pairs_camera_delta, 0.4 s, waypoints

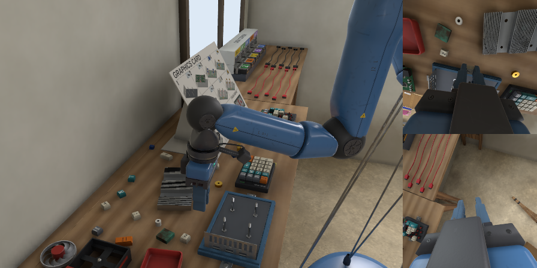R 598 -285 1338, -10 47 88, 98 -9 16, 28. L -1 158 791, -3 89 46, 26 -44 86, 17. Base. Camera 564, 0 -88 -47

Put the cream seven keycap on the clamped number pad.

R: position x=+0 y=+0 z=+0 rotation rx=-0.1 ry=-0.2 rz=+0.6 | L: position x=+31 y=-73 z=+46 rotation rx=+0.0 ry=+10.0 rz=+11.6 grip=-5 | base forward=+0 left=+0 turn_left=+0.0
